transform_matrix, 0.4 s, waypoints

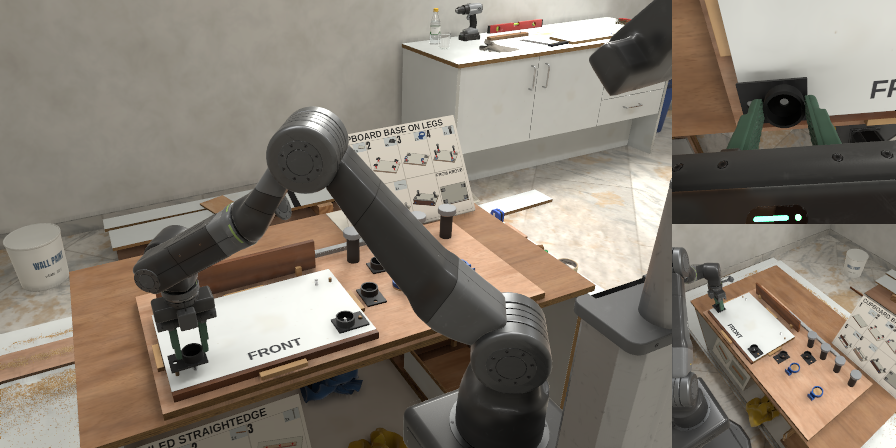R 450 445 910, 0 0 -100, 0 -100 0, 41. Base. Camera -508 520 1671, 81 -33 -48, -39 -92 -3
matrix: 1.000 -0.002 -0.001 0.450 -0.002 -1.000 0.001 0.445 -0.001 -0.001 -1.000 0.910; gripper: 0.041
base: 0.000 0.000 0.000

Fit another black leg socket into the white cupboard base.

matrix: 1.000 -0.005 -0.001 0.449 -0.005 -1.000 0.005 0.448 -0.001 -0.005 -1.000 0.907; gripper: 0.032
